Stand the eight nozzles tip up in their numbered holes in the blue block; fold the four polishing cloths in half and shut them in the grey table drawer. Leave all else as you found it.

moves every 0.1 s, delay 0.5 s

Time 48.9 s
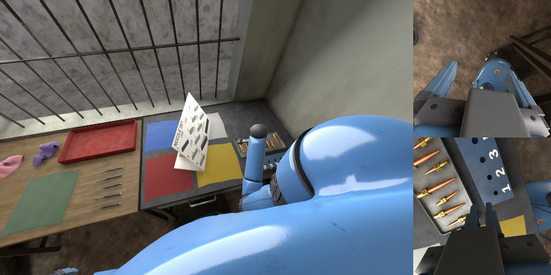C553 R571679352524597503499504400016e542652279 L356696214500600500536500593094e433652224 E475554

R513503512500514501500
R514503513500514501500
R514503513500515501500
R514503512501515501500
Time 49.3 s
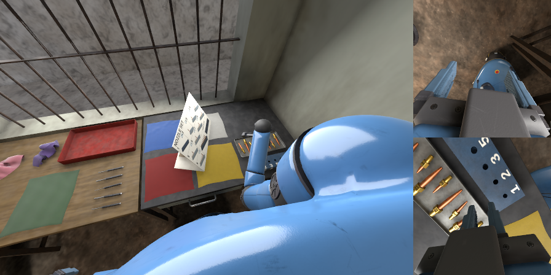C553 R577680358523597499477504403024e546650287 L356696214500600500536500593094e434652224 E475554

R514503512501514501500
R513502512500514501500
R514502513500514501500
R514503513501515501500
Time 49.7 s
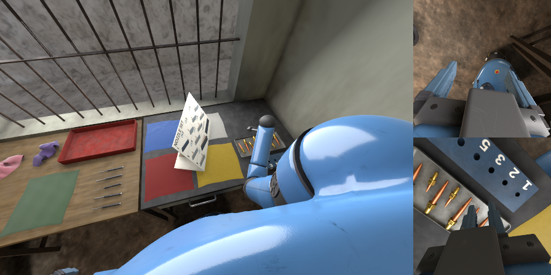C553 R584682363520598494455504411024e549648295 L356696214500600500536500593094e433652224 E475554

R513503513501515501500
R514503512500514501500
R514503512500514501500
R513502513501515501500
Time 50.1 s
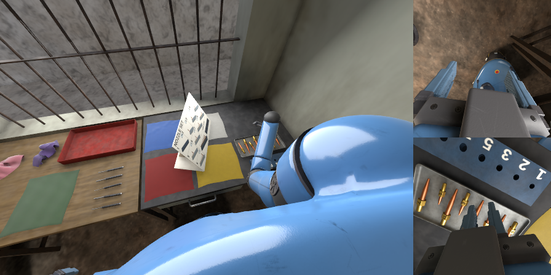C553 R591684369516598490434503425024e554645303 L356696214500600500536500593094e433652224 E475554

R513502513501515501500
R514503513500514501500
R514504512500514500500
R515506512501513500500
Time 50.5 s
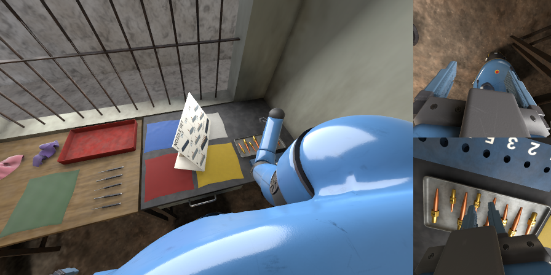C553 R597685375512598487419502442024e559640311 L356696214500600500536500593094e433652224 E475554

R518512510501508501500
R521517508500504501500
R518515505500502500500
R512510504
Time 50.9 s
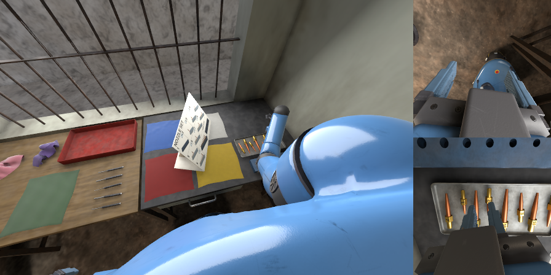C553 R603687381507599485408500462024e564635318 L356696214500600500536500593094e433652224 E475554

R506505502
hold
hold
R498503499
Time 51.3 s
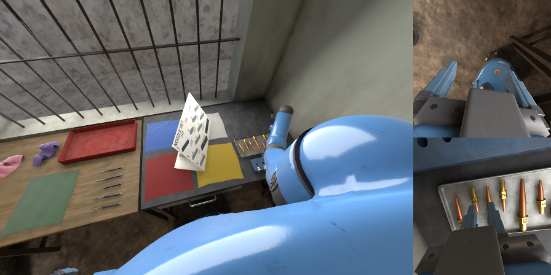C553 R611692385503599484403499475024e571627324 L356696214500600500536500593094e434652224 E475554

R498507498501500500500
R498510499
R499511500
R500510500
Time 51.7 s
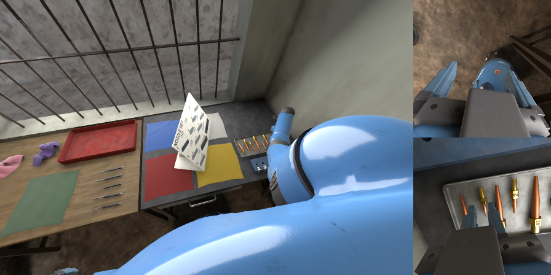C553 R614695386504599484403500475024e573624327 L356696214500600500536500593094e433652224 E475554

R500507500
R500503500
R500501500
hold
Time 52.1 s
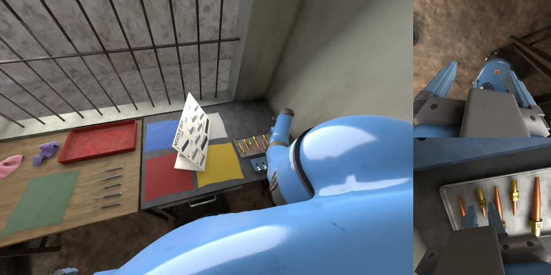C553 R614697386504599485403500475024e573625326 L356696214500600500536500593094e433652224 E475554

hold
hold
hold
R500501500
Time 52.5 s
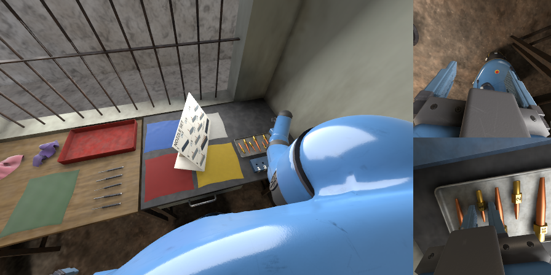C553 R614701386504599485403500475024e573624327 L356696214500600500536500593094e433652224 E475554

R500502500
hold
R500501500
R500501500
R500502500
hold
R500502500
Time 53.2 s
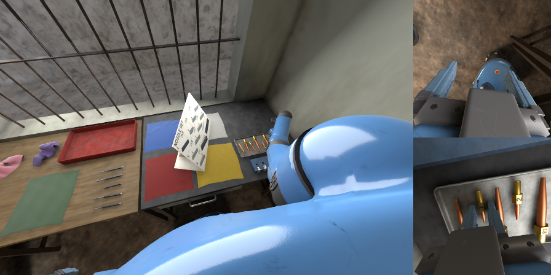C553 R614701386504599485403500475024e573624327 L356696214500600500536500593094e433652224 E475554

R500503500
hold
R500500500
hold
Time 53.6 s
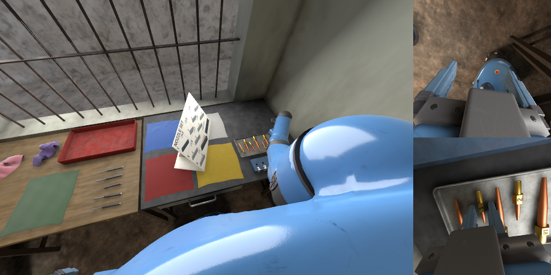C553 R614702386504599485403500475024e573624327 L356696214500600500536500593094e433652224 E475554

hold
hold
hold
hold
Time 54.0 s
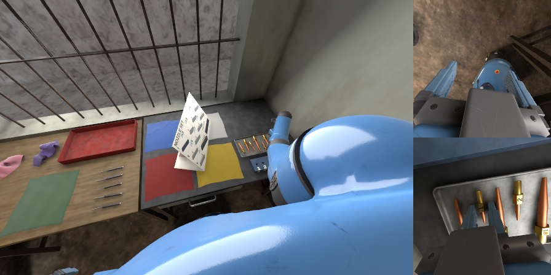C553 R614702386504599486403500475024e574623328 L356696214500600500536500593094e434652225 E475554

R500500500500500500476
hold
hold
hold
hold
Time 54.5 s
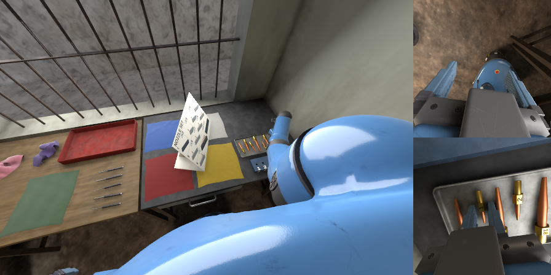C553 R614702386504599485403500475023e573624327 L356696214500600500536500593094e433652224 E475554

hold
hold
hold
R500491498
R498482496
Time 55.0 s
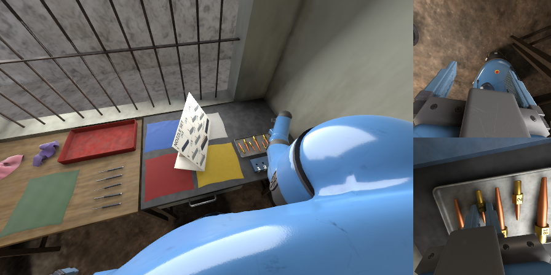C553 R613702386504599485403500475015e573624327 L356696214500600500536500593094e433652224 E475554

R493476493502500506500
R488474489504499512500
R486478487506499515500
R485483486508499516500
R484486486509498516500
R484489487509498515500
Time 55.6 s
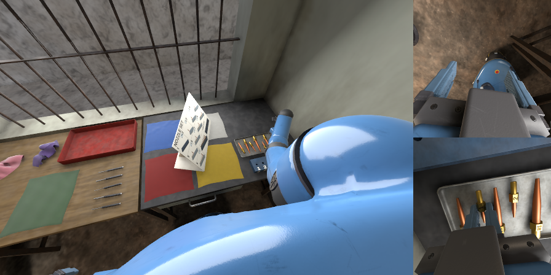C553 R613697385503599486403499475015e572626325 L356696214500600500536500593094e433652224 E475554

R485491487510499514500
R485491487511499513500
R485492486512498512500
R485493486513498512500
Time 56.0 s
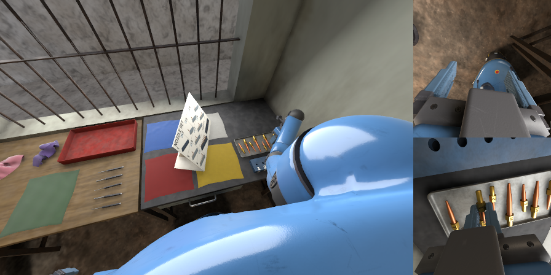C553 R606688379481598497406481472015e572633317 L356696214500600500536500593094e433652224 E475554

R486494487514499511500
R486495487514500510500
R486495487514500509500
R487495487515500508500
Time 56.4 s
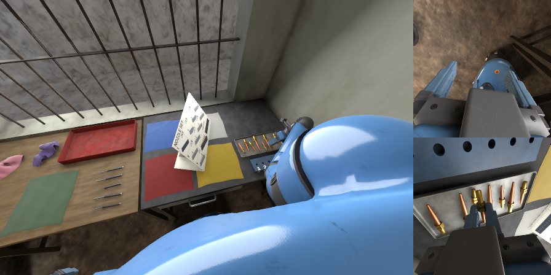C553 R600684373462592512412468466015e571638307 L356696214500600500536500593094e433652224 E475554

R487496487516500507500
R488497488516500507500
R488498488516500506500
R488498488516501505500
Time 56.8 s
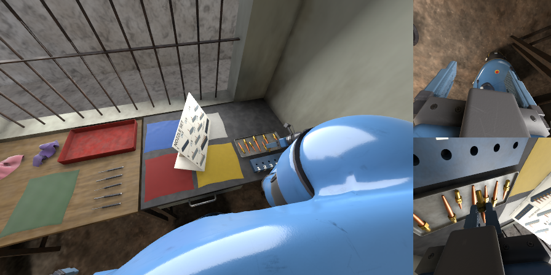C553 R593681368448580530418463457015e567644296 L356696214500600500536500593094e433652224 E475554

R489498487516502504500
R489498487517502503500
R489499487517502503500
R490500487516503503500
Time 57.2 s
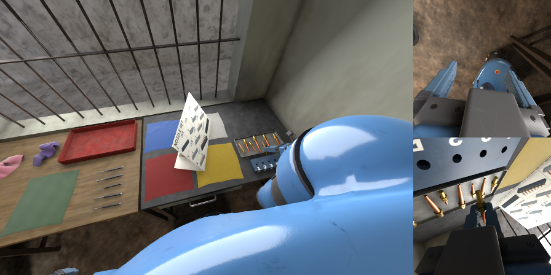C553 R588680363441567546421465449015e561649286 L356696214500600500536500593094e433652224 E475554

R490501488517503501500
R490503488517503500500
R491504487516504500500
R492505487515504500500
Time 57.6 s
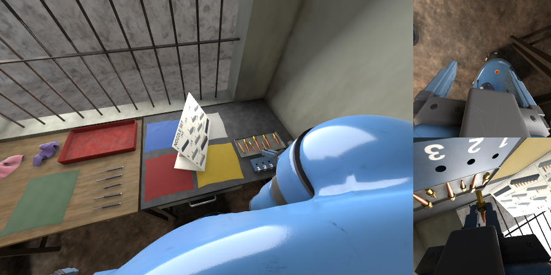C553 R582679356439547564421476443015e552651277 L356696214500600500536500593094e433652224 E475554

R493508488512503500500
R494510489508502500500
R496510493504501500500
R498509496
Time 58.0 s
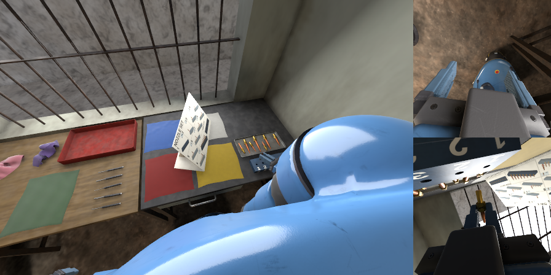C553 R578680351442528577419490442015e543652270 L356696214500600500536500593094e433652224 E475554

R499506498
hold
hold
hold
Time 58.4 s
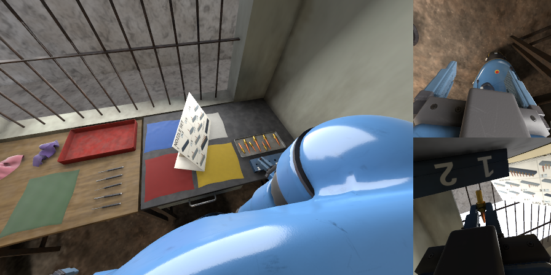C553 R575683346446515583416499445015e537652267 L356696214500600500536500593094e434652224 E475554

hold
R500500499
R500502499
R500504500
R500504500
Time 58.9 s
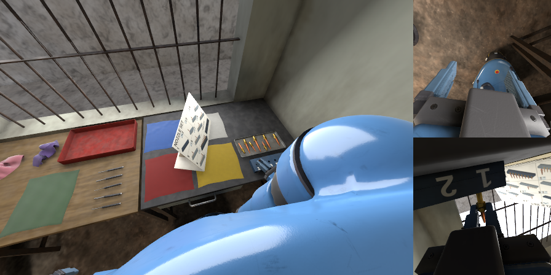C553 R575685345446515583416499445015e536652267 L356696214500600500536500593094e433652224 E475554

R500504500
R500504500
R500504500
R500504500
R500505500
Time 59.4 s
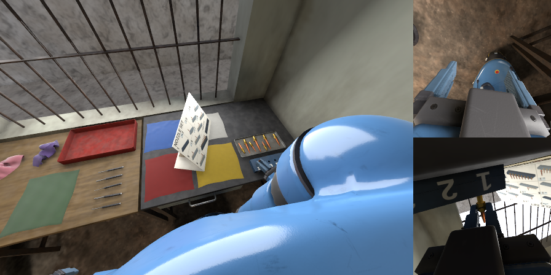C553 R575686345446515583416499445015e536652267 L356696214500600500536500593094e433652224 E475554

R500505500
R501504500
R501504500
R500504500
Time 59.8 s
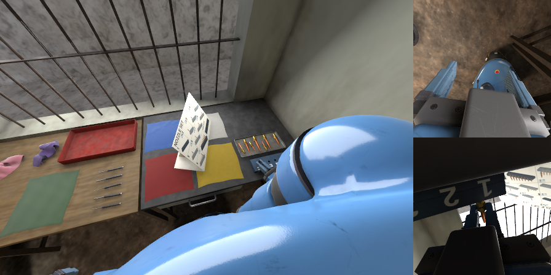C553 R575688345446515583416499445015e537652268 L356696214500600500536500593094e433652224 E475554

R500504500
R500506500
R500500500
hold
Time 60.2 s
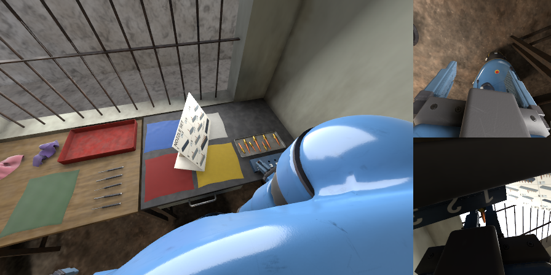C553 R575690345446515583416499445015e538652268 L356696214500600500536500593094e433652224 E475554

hold
hold
hold
hold
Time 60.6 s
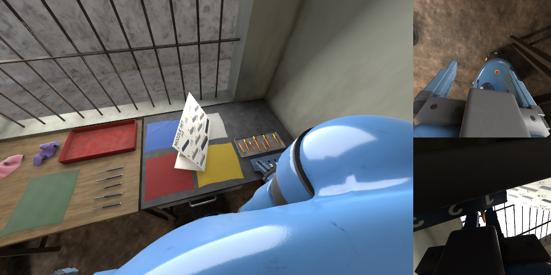C553 R575691346446514583416500445016e539652269 L356696215500600500536500593094e434652225 E475554

R500500500500500500510
R500500500500500500508
hold
hold
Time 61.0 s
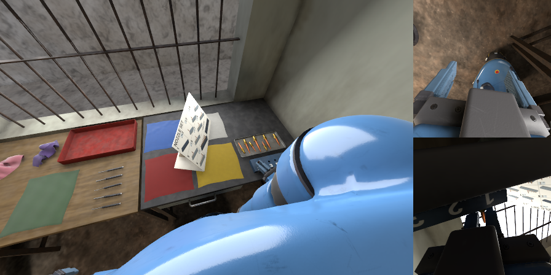C553 R575691345446515583416499445015e538652268 L356696214500600500536500593094e433652224 E475554

hold
hold
hold
hold
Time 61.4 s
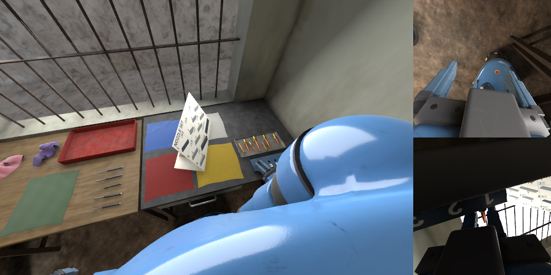C553 R575691345446515583416499445026e538652268 L356696214500600500536500593094e433652224 E475554

hold
R502498497
R504495495
R505494493
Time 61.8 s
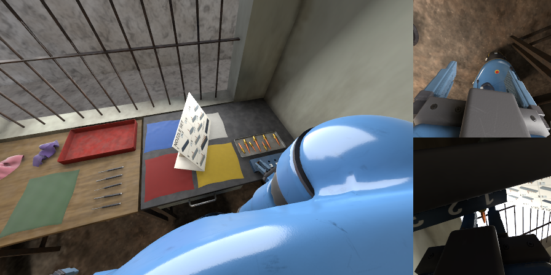C553 R575691345446515583416499445023e538652268 L356696214500600500536500593094e433652224 E475554

R506492492
R508484495
R510476502
R513474514
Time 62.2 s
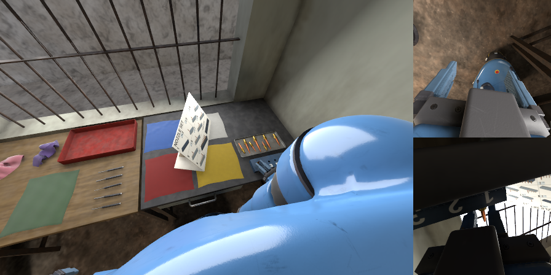C553 R575690344446515583416499445023e538652268 L356696214500600500536500593094e433652224 E475554

R516477525
R516485533499499500500
R515493535498499500500
R511499529493497501500
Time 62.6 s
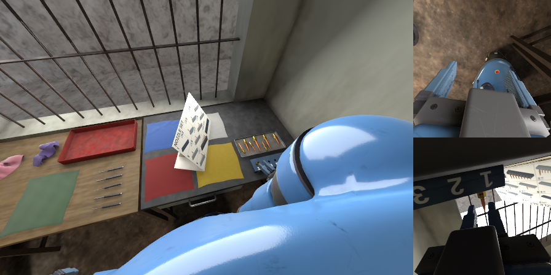C553 R578686342446515583416499445023e538652268 L356696214500600500536500593094e433652224 E475554

R506502521487494501500
R504503515485493500500
R504504513484494499500
R504505512484494499500
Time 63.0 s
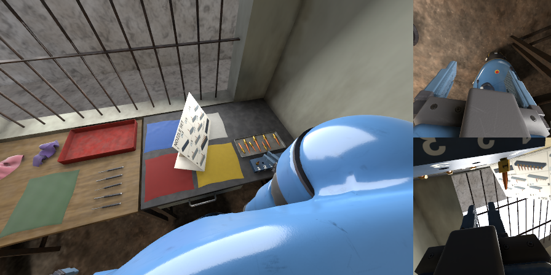C553 R585676354445516582417499444023e545652271 L356696214500600500536500593094e434652224 E475554

R503505511484494498500
R503505510483495497500
R504505509483496497500
R503505509484496496500
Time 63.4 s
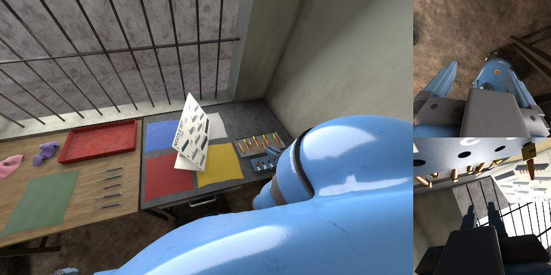C553 R588677363438530572422487439023e555651278 L356696214500600500536500593094e433652224 E475554

R503505509484497495500
R504506508484497495500
R504506508484497494500
R504505508484498493500
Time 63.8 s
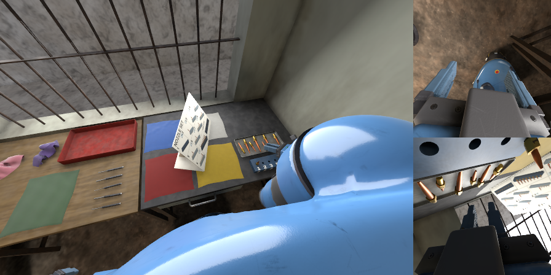C553 R590680367434549557427473438023e563648286 L356696214500600500536500593094e433652224 E475554

R503505507485499492500
R504505507486500491500
R504505507486500491500
R504505506486501490500
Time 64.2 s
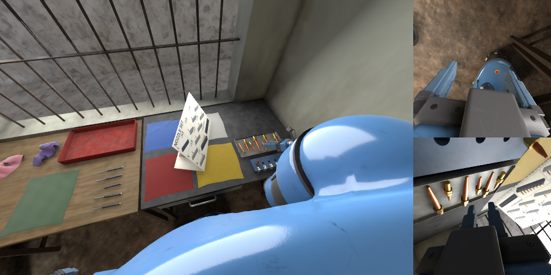C553 R591682371435565539428463442023e569644294 L356696214500600500536500593094e433652224 E475554

R505506506486501489500
R505506507487502488500
R504505507488502488500
R504505506490502487500
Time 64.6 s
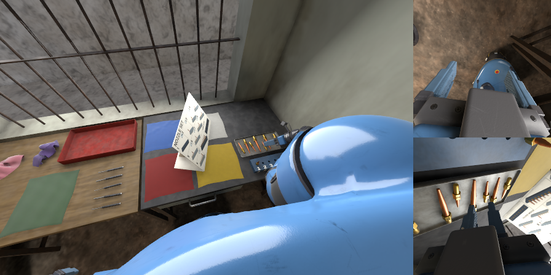C553 R593685375444580522423459450023e572640302 L356696214500600500536500593094e433652224 E475554

R505505505490503486500
R505505505491504485500
R504505505492504485500
R504506504493504485500
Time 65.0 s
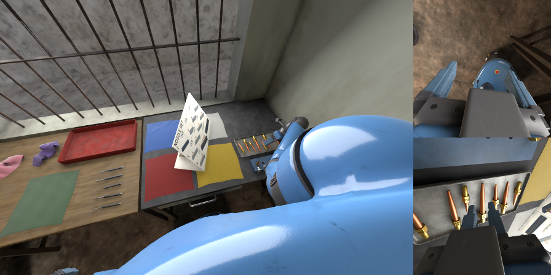C553 R595687377456590506417462459023e572637310 L356696214500600500536500593094e433652224 E475554

R504506503494504485500
R503505501496503487500
R502504501497503490500
R500503500498502493500
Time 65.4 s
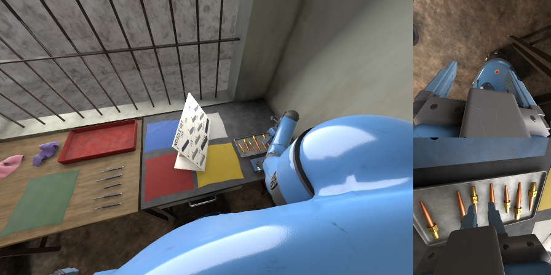C553 R597690380478597492408477469023e569634316 L356696214500600500536500593094e433652224 E475554

R500502499499501495500
hold
hold
hold
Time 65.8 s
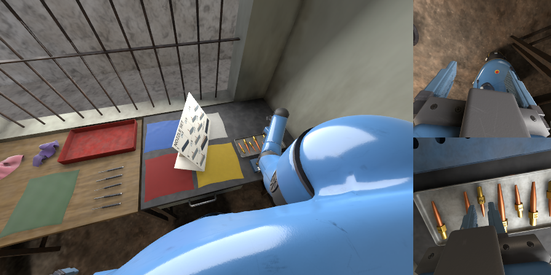C553 R599692381498599484403494476023e565634318 L356696214500600500536500593094e434652224 E475554

R500503500
R499507499
R499510499
R500511500
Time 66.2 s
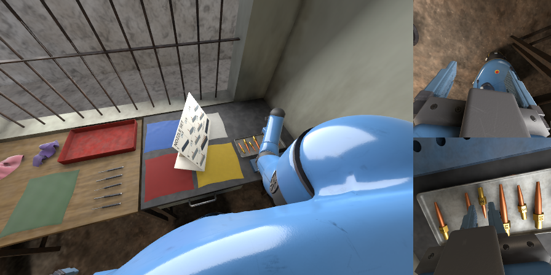C553 R599693381504598483403500477023e563635318 L356696214500600500536500593094e433652224 E475554

R500510500
R500509500501501499500
R500509500
R500507500500500500500
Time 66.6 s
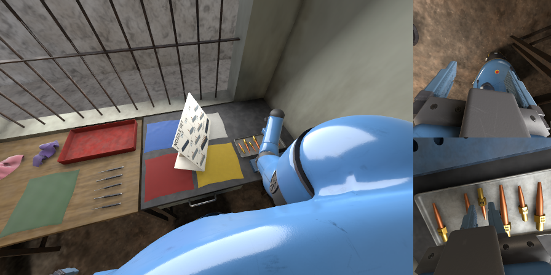C553 R598695381504598483403500477023e563635318 L356696214500600500536500593094e433652224 E475554

R500504500
R500503500
hold
hold
